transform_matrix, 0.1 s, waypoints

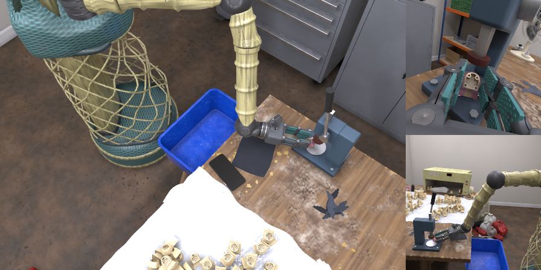R 830 -593 62, 95 -26 -14, -26 -96 0, 32. Camera 466 -1240 1269, -2 50 -86, 100 -6 -5
matrix: 0.138 -0.263 0.955 0.830 -0.037 -0.965 -0.261 -0.593 0.990 0.001 -0.143 0.062; gripper: 0.032

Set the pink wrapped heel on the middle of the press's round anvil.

matrix: 0.073 -0.262 0.962 0.844 -0.021 -0.965 -0.261 -0.595 0.997 -0.001 -0.076 0.057; gripper: 0.027
